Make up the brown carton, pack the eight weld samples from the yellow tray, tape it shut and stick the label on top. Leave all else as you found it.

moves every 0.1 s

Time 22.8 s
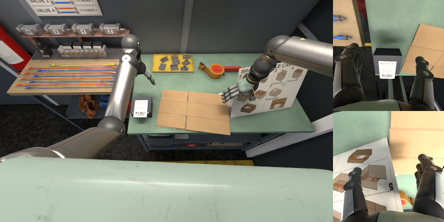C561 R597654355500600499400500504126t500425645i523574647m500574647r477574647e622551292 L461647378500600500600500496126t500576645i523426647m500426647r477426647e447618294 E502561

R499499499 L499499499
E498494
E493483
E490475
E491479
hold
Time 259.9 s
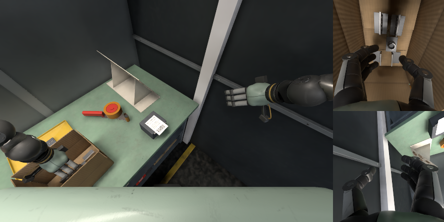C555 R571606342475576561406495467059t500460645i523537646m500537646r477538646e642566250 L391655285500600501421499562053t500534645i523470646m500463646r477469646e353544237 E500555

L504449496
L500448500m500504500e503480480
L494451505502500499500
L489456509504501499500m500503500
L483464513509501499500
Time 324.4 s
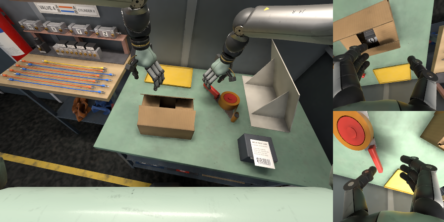C556 R561624380494599512407499464056t500462645i523535647m500535647r477535647e598525308 L479597356502600498412503548092t500556645i523446646m500446646r477446647e422507309 E500555

R499509499e497515501 L499510499e503514499
hold
hold
hold
hold
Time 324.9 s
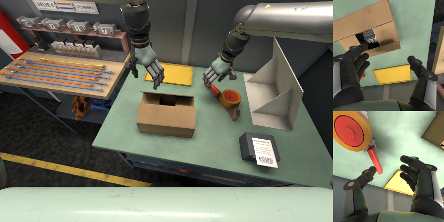C556 R561622380494599512407499464056t500462645i523535647m500535647r477535647e598526308 L479596357502600498412503548092t500556645i523446646m500446646r477446647e422507309 E500555

hold
R512508506501495500500e503514503
R524516514502491501500
R530521517503489501500
R527518516503490500500e502520504
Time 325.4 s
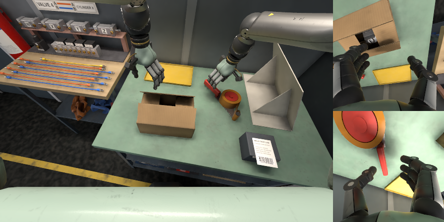C556 R570629386492599514412499452056t500462645i523535647m500535647r477535647e600531308 L479596357502600498412502548092t500556645i523446646m500446646r477446647e422507309 E500555

R516510509502494500500e502517503 L499499498
hold
hold
R499498498
hold
hold
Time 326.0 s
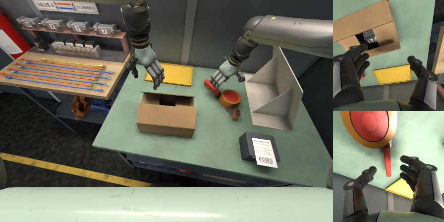C556 R573631388491599515414500449056t500462645i523535647m500535647r477535647e601535309 L479596356502600498412502548092t500556645i523446646m500446646r477446647e422507309 E500555

R500521501
R501540502
R501539501
R500526500501500500500
R499515498
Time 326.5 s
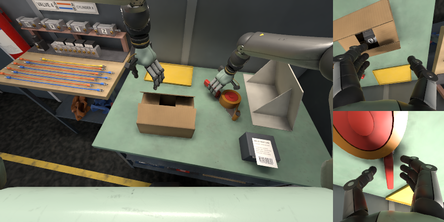C556 R573646389491599514414500449056t500462645i523535647m500535647r477535647e599544311 L478596356502600498412502548092t500556645i523446646m500446646r477446647e422507308 E500555

R499507498
hold
hold
hold
Rt500504500i500497500m500496500r500496500
Rt500505500i500495500m500495500r500495500
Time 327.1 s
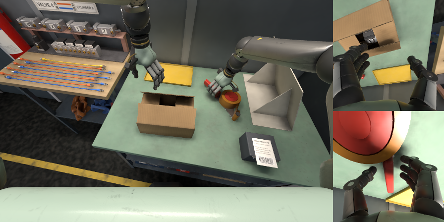C556 R573649389491598515414500449055t500463645i523535647m500535647r477535647e599546311 L479596356502600498412502548092t500556645i523446646m500446646r477445647e422507309 E500555

R500499498t500505500i500495500m500495500r500495500
Rt500505500i500495500m500495500r500495500
Rt500505500i500495500m500495500r500495500
R499499499t500505500i500495500m500495500r500494500
Rt500506500i500495500m500495500r500494500
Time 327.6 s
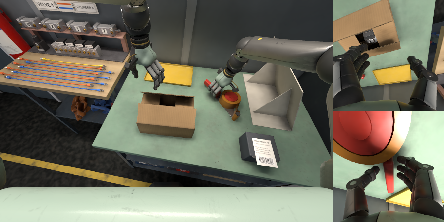C556 R574649389491598515414500449040t500469645i523527647m500527647r477527647e599546311 L479596356502600498412502548092t500556645i523446646m500446646r477446647e422507309 E500555

Rt500506500i500495500m500495500r500495500
Rt500506500i500495500m500495500r500494500
Rt500506500i500495500m500495500r500494500
Rt500506500i500495500m500495500r500494500
Rt500506500i500495500m500495500r500494500
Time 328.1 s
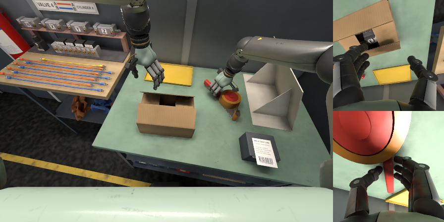C556 R573649389491598515414500449025t500478645i523520647m500520647r477519647e599546311 L479596356502600498412502548092t500556645i523446646m500446646r477446647e422507309 E500555

Rt500506500i500495500m500495500r500499500
Rt500506500i500495500m500495500
Rt500502499i500499499m500499499r500498499
Rt500514494i500493497m500493497r500491497
Rt500526486i500486494m500486494r500484494
Rt500534480i500481492m500481492r500480492
hold
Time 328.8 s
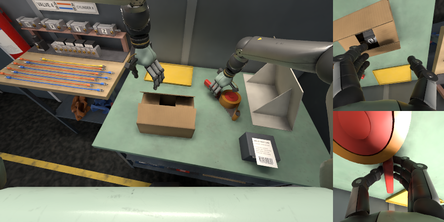C556 R573649389491598515414500449016t500483644i523517646m500516646r477516646e599546311 L479596356502600498412502548092t500556645i523446646m500446646r477446647e422507308 E500555

hold
Rt500532482
hold
R499497499
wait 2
R499497498
hold
R500496499
R500491498504500501500
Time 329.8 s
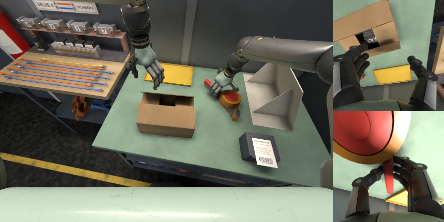C556 R574648389491598515414500449016t500483644i523517646m500516646r477516646e599545311 L478596356502600498412502548092t500556645i523446646m500446646r477446647e422507308 E500555

R500484497507500503500
R501477496510500506500
R502471495513500507500
R504469492515500508500e538495467
R504468490516500509500e538496462
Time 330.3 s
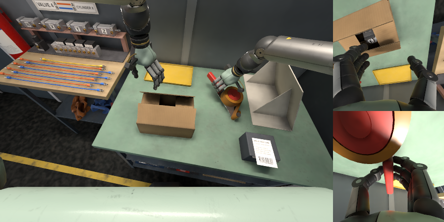C556 R574636387480592535414500449016t500483644i523517646m500516646r477516646e617542297 L478596356502600498412503548092t500556645i523446646m500446646r477446647e422507308 E500555

R505470488516500509500
R506471487516500509500
R507472486515500509500
R508474484515500509500
R509475482516500509500
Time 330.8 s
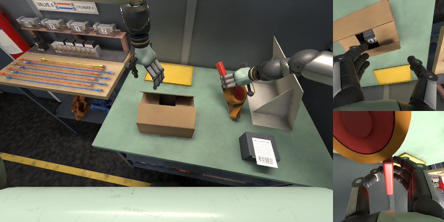C556 R578621381465572560414500450016t500483644i523517646m500516646r477515646e635546273 L478596357502600498412503548092t500556645i523446646m500446646r477446647e422507309 E500555

R510476480516500508500
R509472481515499508500
R509468482513499508500
R508460484511500506500
R504456490508500505500 L499500500
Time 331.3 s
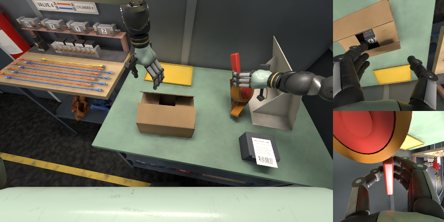C555 R583605373456548576414500450016t500483644i523517646m500516646r477515646e643552248 L478596357502600498412502548092t500556645i523446646m500446646r477446647e422507309 E500555

R495464508504500509500 L500499504500502499500
R486477526501500514500 L502499508500504499500
R481483537500500516500 L503500512500504500500
R482485537500501516500e490493538 L504500512500504500500
R483483535500501516500e488493539 L504499510500504499500
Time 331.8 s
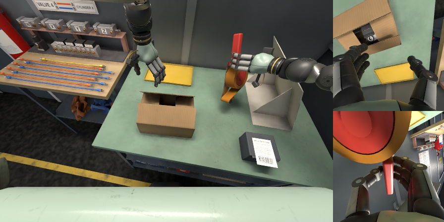C556 R577592386446533578416481450016t500483644i523517646m500516646r477515646e641550258 L480596361502600498415503553092t500556645i523446646m500446646r477446647e426507310 E500555

R483481534500501516500 L503498509500504499500
R482481534500501516500 L502498509500504500500
R483484532500501515500 L502499509500504500500
R489490520500500510500 L502500505
R496495506500500503500 L500499501
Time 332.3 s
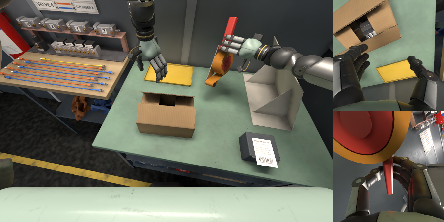C556 R569584403440518578424458451016t500483644i523517646m500516646r477515646e634550274 L482596367503600497419504559092t500556645i523446646m500446646r477446647e432508311 E500555

hold
hold
R499498497
hold
hold
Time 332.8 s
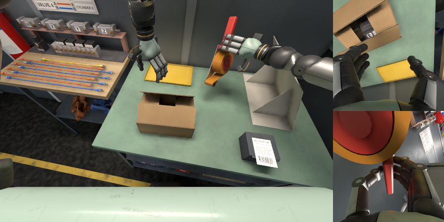C556 R569584403440517578423459451016t500483644i523517646m500516646r477516646e634550275 L482595367503600497419504559092t500556645i523446646m500446646r477446647e432508311 E500555

L498500499
hold
hold
hold
hold
B499502498
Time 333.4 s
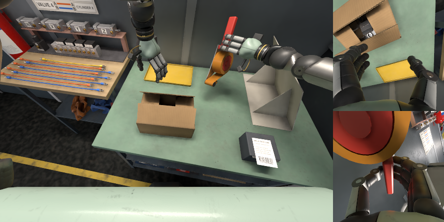C556 R569584403440517578423459451016t500483644i523517646m500516646r477516646e634550275 L482596367503600497419504559092t500556645i523446646m500446646r477446647e432508311 E500555

B498507493
B496515484
B494524475
B492532467
B490540460
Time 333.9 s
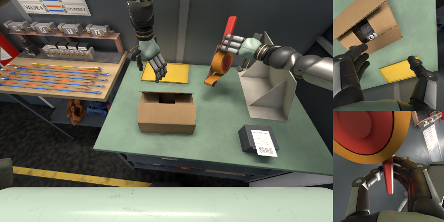C556 R568584403440517578423459451016t500483644i523517646m500516646r477516646e635550277 L481596367503600497419504559092t500556645i523446646m500446646r477446647e431508310 E500555

B489547452
B488551447
B487556441
B486562436
B486565433
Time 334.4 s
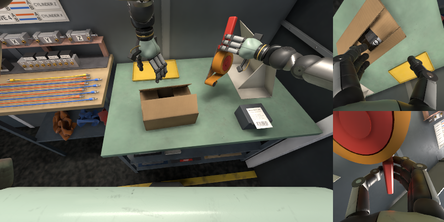C556 R568584403440517578423458451016t500483644i523517646m500516646r477516646e636550279 L482596367503600497419504559092t500556645i523446646m500446646r477446647e432508311 E500555

B485566432
B485568430
B485569429
B486568429
B486566431
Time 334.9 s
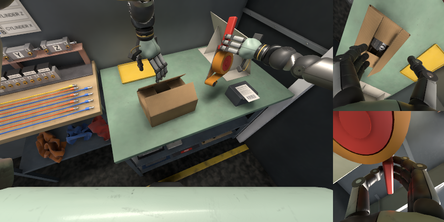C555 R569584403440517578423459451016t500483644i523517646m500516646r477516646e636550280 L482596367503600497419504559092t500556645i523446646m500446646r477446647e433508311 E500555

B486563435
B486559439
Rt500531482i500481492r500482493 L499499499 B488554444
B489549449
B490542456
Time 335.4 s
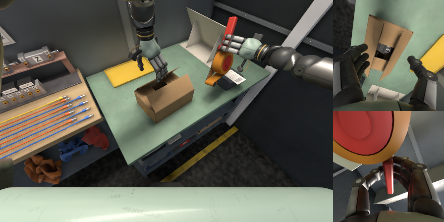C555 R569584403440517578423459451016t500483644i523516646m500516646r477516646e636550278 L482596367503600497419504559092t500556645i523446646m500446646r477446647e434508311 E500555

B491536463
B493528470
B495519479
B496512487
hold
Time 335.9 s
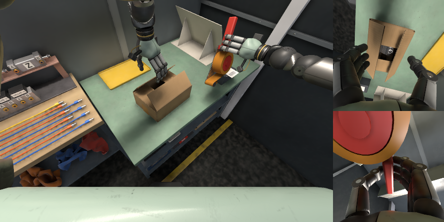C556 R569584403441517578423459451016t500483644i523516646m500516646r477516646e635550275 L482596367503600497419504559092t500556645i523446646m500446646r477446647e433508311 E500555

hold
hold
hold
hold
R492510514500500507500 L498504498
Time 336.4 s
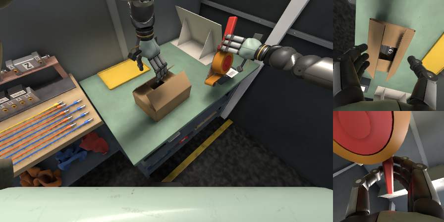C556 R569584404440516579424458451016t500483644i523516646m500516646r477516646e634550275 L482596367503600497419504559092t500556645i523446646m500446646r477446647e432508311 E500555

R487524531500501514500 L500509499
R484532538499501516500 L501512502
R484530539499501516500 L501512502
R484529537500501517500 L501511499
R484527534500501517500 L501509498
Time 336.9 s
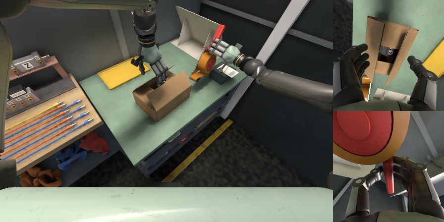C556 R561601424438499579440436452016t500483644i523516646m500516646r477516647e618567294 L483602368503600497419504559092t500556645i523446646m500446646r477446647e432512313 E500555

R486525530500501515500 L500508498
R487521528500501513500 L500508499
R490518522499502510500 L500506499
R494510510499502506500 L500503499
R499501501
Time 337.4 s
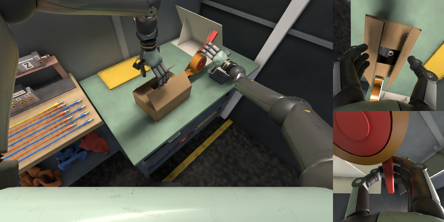C556 R557610436441488580451426453016t500483644i523516646m500516646r477516647e594586305 L484606368503600497419504559092t500556645i523446646m500446646r477446647e434514314 E500555

L500498497501501500500
hold
R498497498
hold
R498497498500500501500
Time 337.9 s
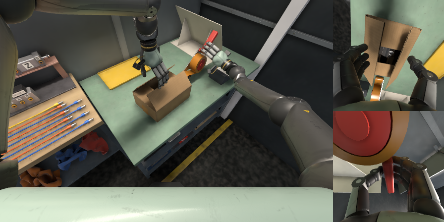C556 R556610436441488580451426453016t500483644i523516646m500516646r477516647e593586306 L484606368503600497420504559092t500556645i523446646m500446646r477446647e433514314 E500555

R498497497
R498497497
hold
hold
R494507497501499500500 L498519499
R490517496 L497538499
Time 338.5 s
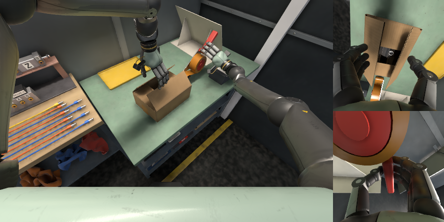C556 R556611436441487579452427452016t500483644i523516646m500516646r477516647e591588307 L484609368503600498420504560092t500556645i523446646m500446646r477445647e433516315 E500555

R488520494 L497542499
R490512492 L498535499500499499500
R491508489 L500529497r500501500
R492505489r500480492 L500524497500500500500t500499500
R494503493 L499517498r500502500
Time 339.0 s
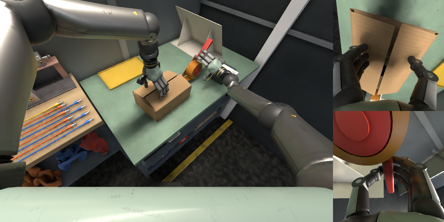C555 R551620433440487579452427452016t500483644i523516646m500516646r477516647e588593305 L484625369503600498419504559092t500556645i523446646m500446646r477445646e432526319 E500555

hold
R498498500 Lr500501501
hold
L498507498t500501500
hold
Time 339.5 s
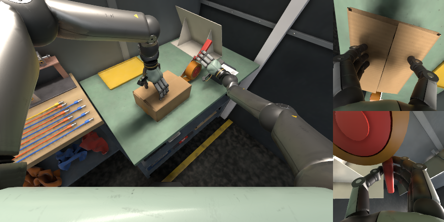C555 R550620432440487579452427452016t500483644i523516646m500516646r477516647e589593305 L484626369503600498419503558092t500555645i523446646m500446646r477446646e432526319 E500555

hold
R499498499 Lr500501501
R500498500
Lt500502500
Lt500502501
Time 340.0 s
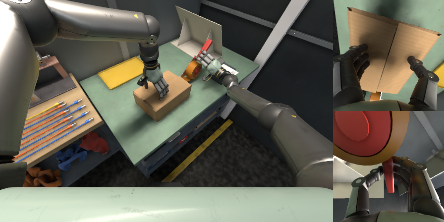C555 R551620433440487579452427452016t500483644i523516646m500516646r477516647e588593306 L484626369503600498419503558092t500555644i523446646m500446646r477446646e432526319 E500555

Lr500501501
hold
R496497497500499502500 L498507499
R491494493499498504500 L498508499
R487490490497496506500 Lt500503500
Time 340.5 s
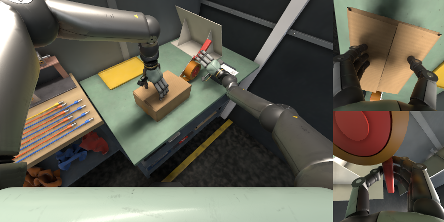C555 R549619431439486578455425451016t500483644i523516646m500516646r477516647e589593305 L484626369503600498419503558092t500555645i523446646m500446646r477446647e433526319 E500555

R487486490495495508500
R488483493495495507500i500484493r500479491
R491481495i500488494
R494479497i500491496m500484494r500477490
R495478498
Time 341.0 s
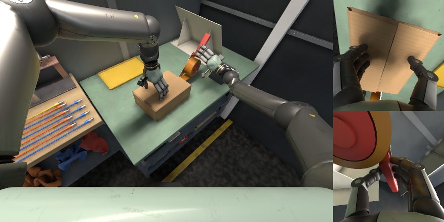C555 R546610429437484576462421452016t500481645i523511644m500514646r477518647e597588303 L484626369503600498419503558092t500556645i523446646m500446646r477447647e432526319 E500555

R495476498 Lt500503500
R495475498 Lr500499500
R497479499500500499500
R500488500504503494500
R501492499506504492500
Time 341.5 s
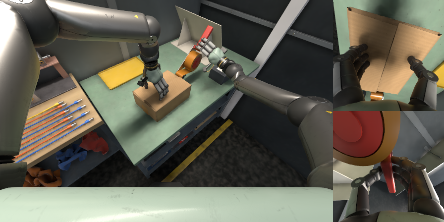C555 R546601429438485577455426449016t500481644i523513645m500515646r477516646e603582303 L484627369503600499419503559092t500555645i523446646m500446646r477446647e432526320 E500555

R501487497506503492500 L497507499
R500480496506502492500t500533482i500487495m500484493r500480491 Lt500504500
R499480495506502492500
R494474492508502492500
R487463486510501490500 Lr500499500
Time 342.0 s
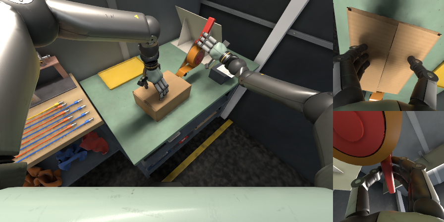C555 R545590426439484577442442442016t500481644i523513645m500515646r477516646e609575301 L484627369503600499419503558092t500555645i523446646m500446646r477446647e432526320 E500555

R485464486508500491500
R491480492
R496496498501499499500
Lr500498501
Lt500505500
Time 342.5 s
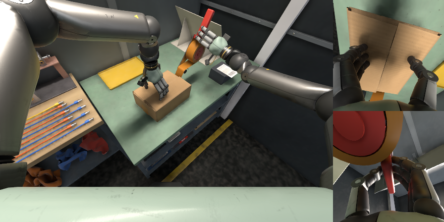C555 R542583423437484576439450439016t500481644i523514645m500515646r477516646e613570300 L484627369503600499419503558092t500555645i523446646m500446646r477446647e432526320 E500555

R492496492502500498500
R480493478504501495500
R473493471506501493500e509492494
R473497473507500492500e504494498 Lr500498500e505503501
R479504481507500493500 Lt500505500
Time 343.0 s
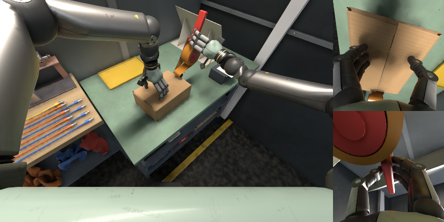C555 R532581412436484575433463435016t500482644i523514646m500515646r477516646e617567297 L484626369503600499419503559092t500556645i523446646m500446646r477446647e433526320 E500555

R486510489505500495500
R492509495505500494500
R496502498506501490500
R499499499506501488500
R500499500506501488500t500531483i500483493m500482493
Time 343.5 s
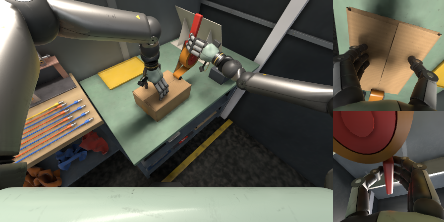C555 R530584410435486575428480433016t500483644i523517647m500516646r477515646e617567297 L484627369502600499419502559093t500556645i523446646m500446646r477445647e433525320 E500555

R497501498505501491500
R491501494503501495500i500480492m500481492r500482492 Lr500500499
R485502488
R480504482
R476504479e499499501
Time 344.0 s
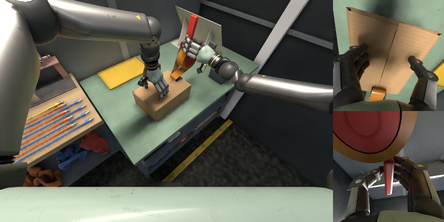C555 R524583404435486575426486434016t500483644i523518647m500516646r477515646e617566297 L484627369501600499419502559093t500556645i523446646m500446646r477445646e434525320 E500555

R474504477 Lr500501500
R478504481
R488505490
R496504497 Lt500503499
hold
